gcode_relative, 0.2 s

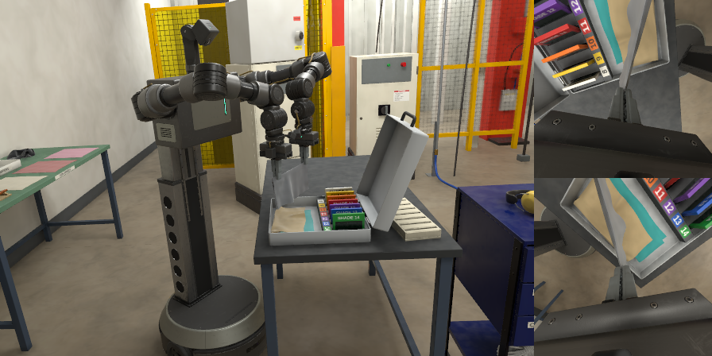R 509 -60 212, 0 0 -100, 100 9 0, 2. L 489 145 212, 0 0 -100, -100 -9 0, 2. Base. Camera 1391 -1158 662, -62 73 -31, 77 63 -6

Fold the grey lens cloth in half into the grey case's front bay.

T1 G91 G1 X0.5 Y0.3 Z-0.1 A0.0 B0.0 C0.0 S1.1
T2 G91 G1 X0.0 Y0.0 Z0.0 A0.0 B0.0 C0.0 S1.5
